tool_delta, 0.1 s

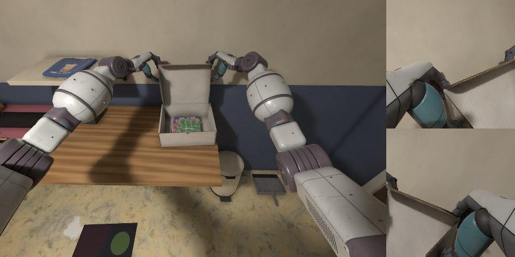R 94 404 866, -50 79 36, -25 -53 81, 61, tips 21 18 153, 29 99 155, 6 98 154. L -180 401 849, 44 79 42, -15 53 -84, 61, tips 21 -18 154, 30 -99 155, 6 -99 154. Base. Head 0 43. Camera 1504, 0 68 73, 100 0 0

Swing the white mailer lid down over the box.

R500499500500500500499t502501500i500499500m500500500 L500501500502499500498t501498499i500501500m500500500 B500500500 E499500
